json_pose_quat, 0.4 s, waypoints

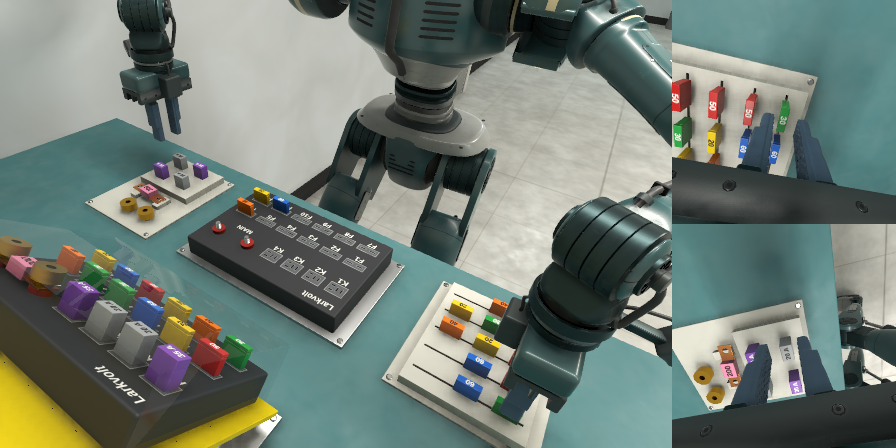R 349 -351 888, 0 0 -100, -100 0 0, 28. L 496 357 861, 0 0 -100, 100 0 0, 22. Base. Camera 815 303 1265, -68 -39 -61, -54 84 7
{"right": {"position": [0.349, -0.351, 0.888], "rotation": [0.002, 0.707, -0.708, 0.000], "gripper": 0.028}, "left": {"position": [0.496, 0.357, 0.861], "rotation": [0.001, 0.708, 0.706, -0.001], "gripper": 0.022}, "base": [0.000, 0.000, 0.000]}

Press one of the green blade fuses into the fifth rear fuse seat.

{"right": {"position": [0.349, -0.351, 0.889], "rotation": [0.004, 0.710, -0.704, -0.001]}, "left": {"position": [0.495, 0.357, 0.851], "rotation": [0.003, 0.707, 0.707, -0.001]}}
